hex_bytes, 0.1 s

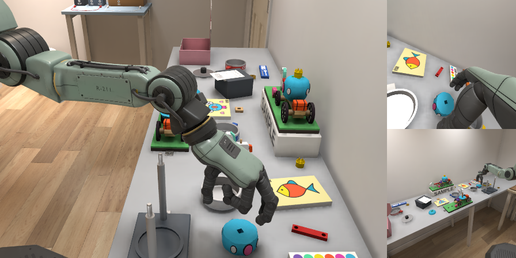R 83 469 531, -1 100 1, 91 1 -41, 92, tips 19 0 149, 31 112 150, 8 112 150, -13 49 80. Base. Camera 558, 0 49 87, 100 0 0

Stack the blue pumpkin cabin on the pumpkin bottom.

7CF8308587FE805807332800800800800800800800800800800800800800800800
